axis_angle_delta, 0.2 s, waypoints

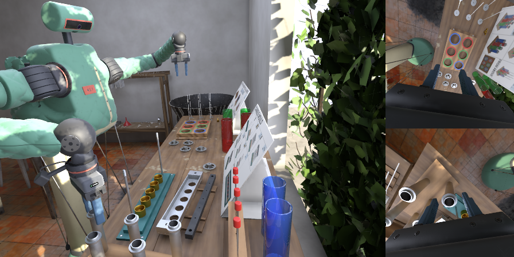R 541 -571 134, 0 0 -100, -86 51 0, 58. L 465 431 373, 0 0 -100, 99 17 0, 46. Camera 946 -962 510, -28 90 -32, 96 27 -7

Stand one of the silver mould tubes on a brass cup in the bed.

right position: -0.1 0.0 -0.2; rotation: 0.26 0.11 -0.96 0.1
left position: -0.1 0.1 0.0; rotation: -0.36 0.11 0.93 0.5
